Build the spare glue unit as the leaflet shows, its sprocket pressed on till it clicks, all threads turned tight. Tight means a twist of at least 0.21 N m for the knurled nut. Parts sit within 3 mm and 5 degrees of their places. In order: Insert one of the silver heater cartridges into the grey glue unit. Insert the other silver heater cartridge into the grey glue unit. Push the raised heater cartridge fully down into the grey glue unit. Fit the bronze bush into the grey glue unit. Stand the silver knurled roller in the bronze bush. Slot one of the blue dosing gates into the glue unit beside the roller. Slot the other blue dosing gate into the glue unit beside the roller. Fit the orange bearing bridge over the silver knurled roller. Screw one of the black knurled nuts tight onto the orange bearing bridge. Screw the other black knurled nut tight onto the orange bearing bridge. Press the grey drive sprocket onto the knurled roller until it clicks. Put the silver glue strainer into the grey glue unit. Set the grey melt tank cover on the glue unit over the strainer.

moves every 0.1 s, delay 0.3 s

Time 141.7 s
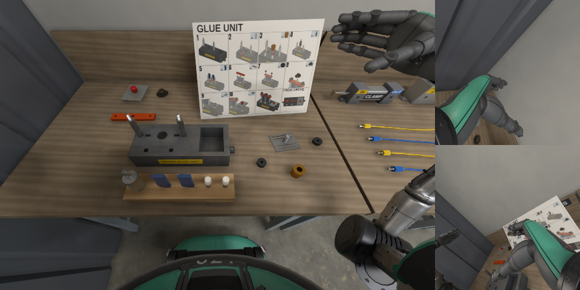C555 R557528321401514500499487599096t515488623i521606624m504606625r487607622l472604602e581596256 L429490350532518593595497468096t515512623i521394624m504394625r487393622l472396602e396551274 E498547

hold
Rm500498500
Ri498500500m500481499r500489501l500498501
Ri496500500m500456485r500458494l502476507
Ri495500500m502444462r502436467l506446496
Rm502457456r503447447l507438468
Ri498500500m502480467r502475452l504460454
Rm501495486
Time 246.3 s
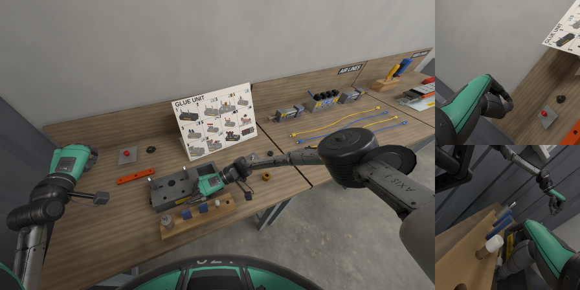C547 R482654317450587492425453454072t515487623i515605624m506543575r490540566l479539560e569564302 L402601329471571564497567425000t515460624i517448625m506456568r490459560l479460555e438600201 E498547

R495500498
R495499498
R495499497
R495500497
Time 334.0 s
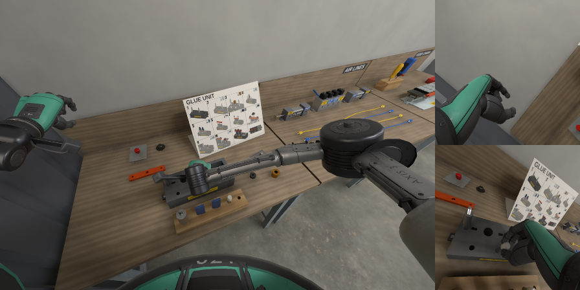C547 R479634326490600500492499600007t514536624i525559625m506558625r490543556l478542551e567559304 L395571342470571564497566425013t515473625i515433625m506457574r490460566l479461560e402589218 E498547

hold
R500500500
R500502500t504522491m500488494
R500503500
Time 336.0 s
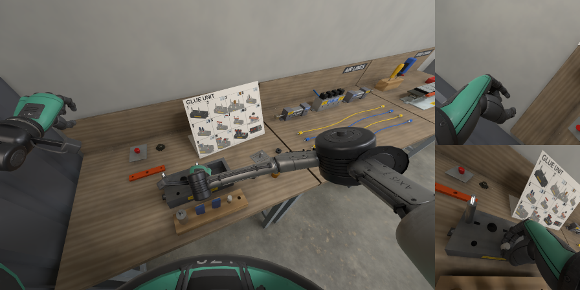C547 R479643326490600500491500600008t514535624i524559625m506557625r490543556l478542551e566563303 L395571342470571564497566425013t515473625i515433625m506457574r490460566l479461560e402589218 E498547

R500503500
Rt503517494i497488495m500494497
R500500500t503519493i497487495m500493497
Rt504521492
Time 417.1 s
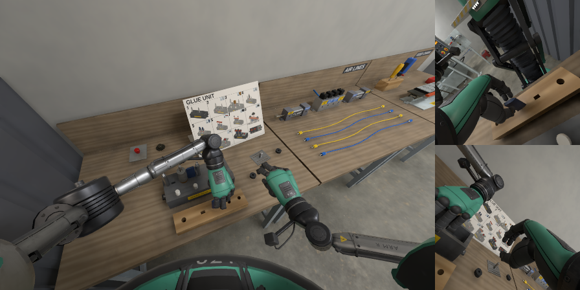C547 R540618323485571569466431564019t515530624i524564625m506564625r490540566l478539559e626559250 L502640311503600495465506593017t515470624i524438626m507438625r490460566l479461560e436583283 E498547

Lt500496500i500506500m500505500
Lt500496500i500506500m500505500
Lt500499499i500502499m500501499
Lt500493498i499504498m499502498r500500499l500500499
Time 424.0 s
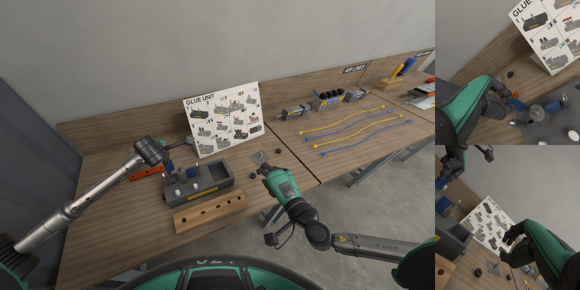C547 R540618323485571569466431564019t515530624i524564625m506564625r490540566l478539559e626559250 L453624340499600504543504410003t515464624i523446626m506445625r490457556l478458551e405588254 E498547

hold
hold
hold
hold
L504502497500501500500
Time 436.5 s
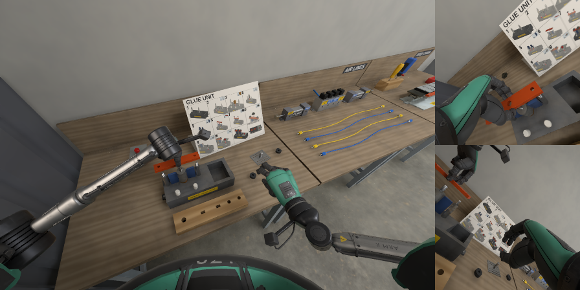C547 R540618323485571569466431564019t515530624i524564625m506564625r490540566l478539559e626559250 L465617337501600499541499409025t515476624i524436626m506436626r490457556l478459551e408585263 E498547

hold
hold
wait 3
L500500500500501500500
L500500499500501499500
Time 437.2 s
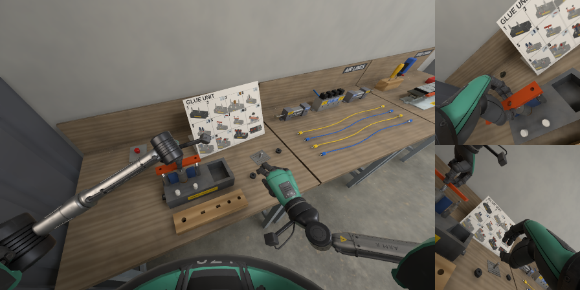C547 R540618323485571569466431564019t515530624i524564625m506564625r490540566l478539559e626559250 L465619337501600500540499409025t515476624i524436626m506436626r490457556l478459551e408586263 E498547

L500500499500501499500
L500500500500501499500
L500501500
L500502499t501482495m500509496l500499500
L500502499
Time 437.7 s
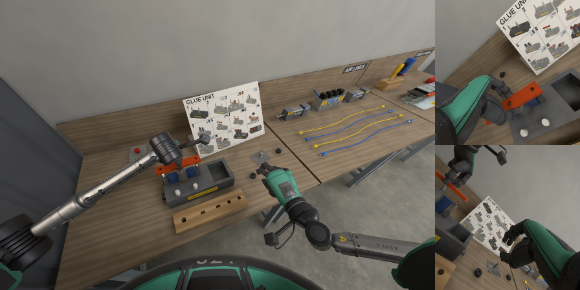C547 R540618323485571569466431564019t515530624i524564625m506564625r490540566l478539559e626559250 L465620337502600500539499408025t515476624i524436626m506436626r490457556l478459551e407585262 E498547

L500502500
L500502500
L500502500
L500502500
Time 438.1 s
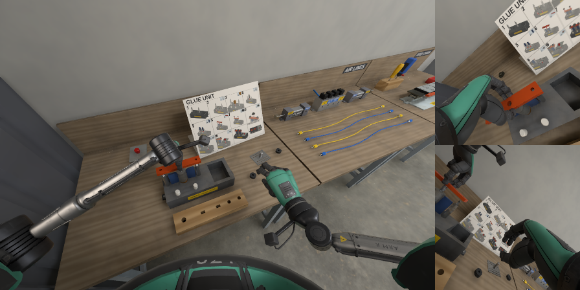C547 R540618323485571569466431564019t515530624i524564625m506564625r490540566l478539559e626559250 L465621337502600499539499408025t514476624i524436626m506436625r490457556l478458551e407586262 E498547

L500502500
L500502500
L500502500
L500502500
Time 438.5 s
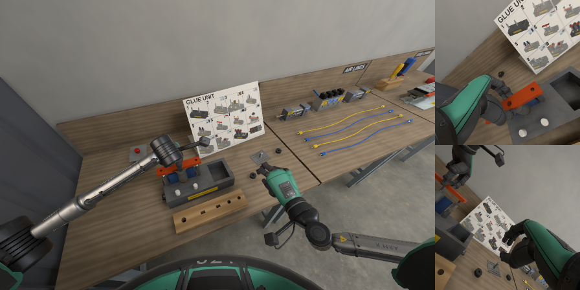C547 R540618323485571569466431564019t515530624i524564625m506564625r490540566l478539559e626559250 L465622337502600499539499408025t514476624i524436626m506436625r490457556l478458551e407586261 E498547

L500503500
L500504500
L500505499
L500505499
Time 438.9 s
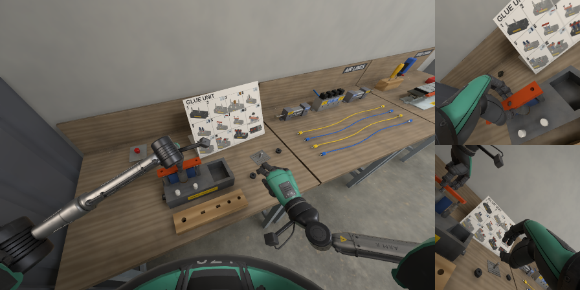C547 R540618323485571569466431564019t515530624i524564625m506564625r490540566l478539559e626559250 L466623337502600500539499408025t515476624i524436626m506436625r490457556l478458551e407586261 E498547

L500505500
L500505500
L500504499
L500504499
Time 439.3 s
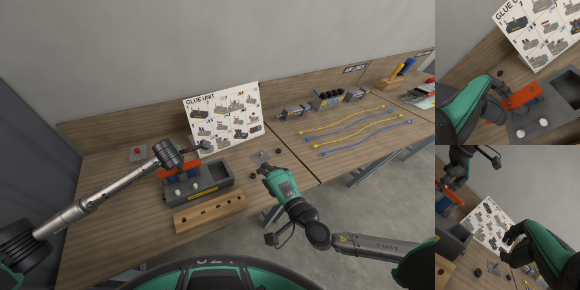C547 R540618323485571569466431564019t515530624i524564625m506564625r490540566l478539559e626559250 L466625337502600500539499408025t515476624i524436626m506436625r490457556l478458551e407587261 E498547

L500505500
L500504500
hold
L500499500
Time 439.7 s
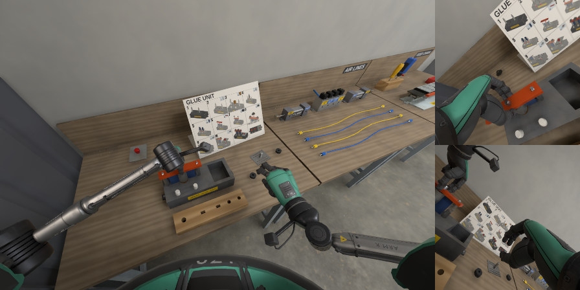C548 R540618323485571569466431564019t515530624i524564625m506564625r490540566l478539559e626559250 L466628337502600500539499408025t514476624i524436626m506436625r490457556l478458551e408587260 E498547

hold
hold
hold
hold
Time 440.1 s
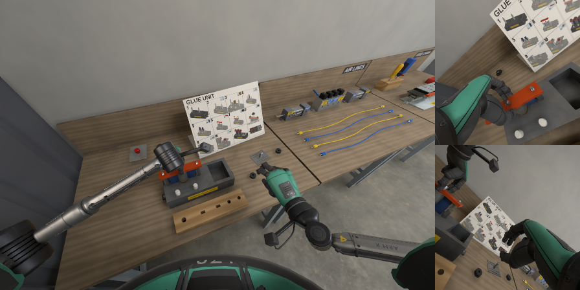C547 R540618323485571569466431564019t515530624i524564625m506564625r490540566l478539559e626559250 L466628337502600500539499408025t514476624i524436626m506436625r490457556l478458551e408587260 E498547

hold
L500500500t501489498i499506498m500504498
Lt500499500i500501500m500501500
Lt500501500i500499500m500499500
Lt500501500i500498500m500498500
L500500499t500501500i500498500m500498500
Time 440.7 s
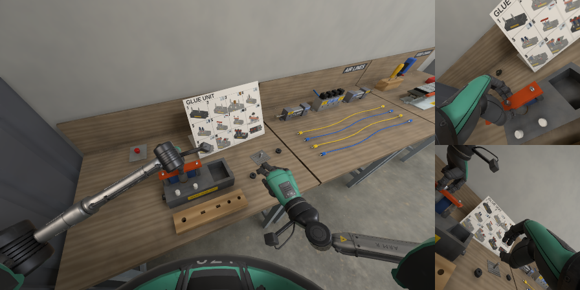C547 R540618323485571569466431564019t515530624i524564625m506564625r490540566l478539559e626559250 L466628337502600500539499408025t515476624i524436626m506436625r490457556l478458551e408587260 E498547

Lt500502500i500497500m500497500
Lt500507500i500490500m500491500r500501502l500501501
Lt500505500r500502506l501502505
Lt500502500r500501504l501501503
Lr500503504l501502505
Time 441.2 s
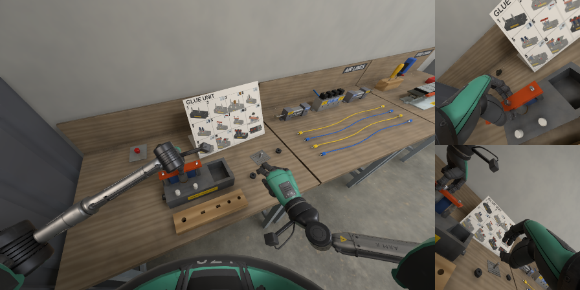C547 R540618323485571569466431564019t515530624i524564625m506564625r490540566l478539559e626559250 L466628337502600499539499408031t514479625i524433626m506433625r490457556l478458551e408587260 E498547

Lr500502504l500500503
hold
L500495500l500500502
L500485500501500500500t501499500r500500502
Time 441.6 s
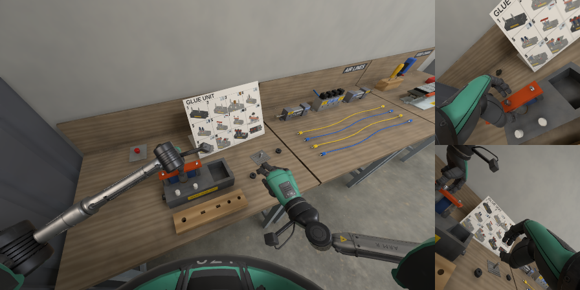C547 R540618323485571569466431564019t515530624i524564625m506564625r490540566l478539559e626559250 L466628337502600499539499408043t514483625i524424626m506425625r490460561l478460556e408587260 E498547

L500476500503500500500
L499470499507500499500r500499501l501500501
L499469498511500498500r500499501
L500472497513500498500
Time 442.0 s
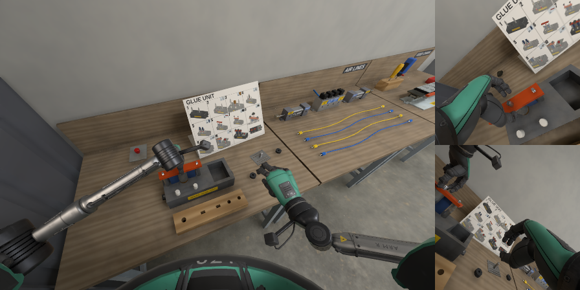C547 R540618323485571569466431564019t515530624i524564625m506564625r490540566l478539559e626559250 L466624337502600501539500408042t515482625i524424626m506425625r490461565l478460558e407587260 E498547

L500477497512500498500l500501501
L500483498510500498500i500501500
L500489499506500499500
hold
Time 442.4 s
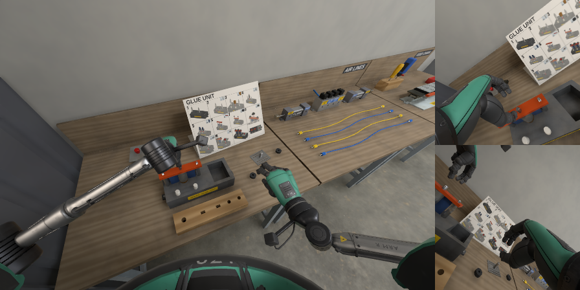C547 R540618323485571569466431564019t515530624i524564625m506564625r490540566l478539559e626559250 L466611337504598517539514409042t515482625i524424626m506425625r490460566l479460559e404585259 E498547

L500499500501500500500
hold
L500500500
B500498499
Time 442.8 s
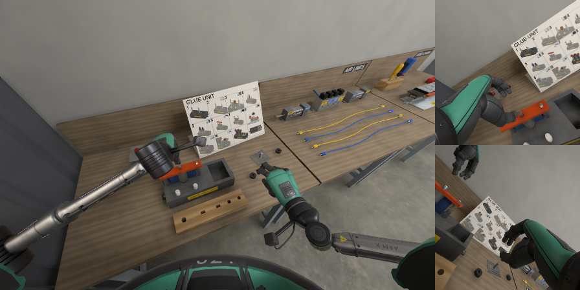C547 R540618323485571569466431564019t515530624i524564625m506564625r490540566l478539559e626559250 L466607337506597525539521410042t515482625i524425626m506425625r490460566l479461560e402584257 E498547

B501493496
B503485492
B505476487
B506468483
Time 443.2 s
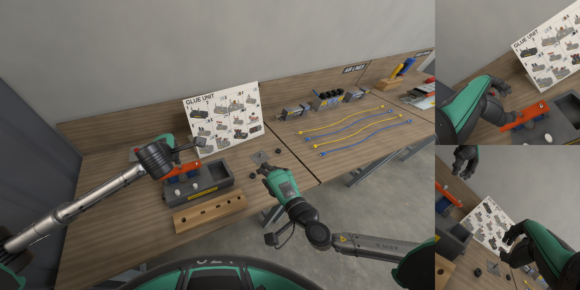C547 R540618323485571569466431564019t515530624i524564625m506564625r490540566l478539559e626559250 L466607337506597525539521410042t515482625i524425626m506425625r490460566l479461560e402584256 E498547

B506461479
B507455475
B508449472
B509445470
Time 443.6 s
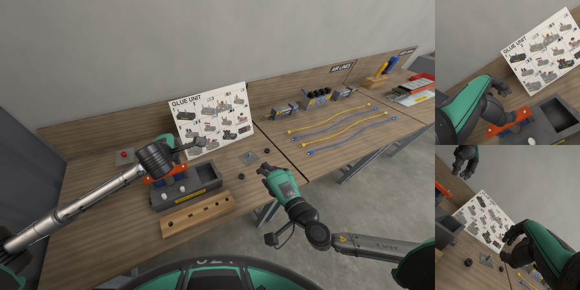C547 R540618323485571569466431564019t515530624i524564625m506564625r490540566l478539559e624559250 L466607337506597525539521410042t515482625i524425626m506425625r490460566l479461560e401584255 E498547

B509442469
B510440468
B510440467
B509440467
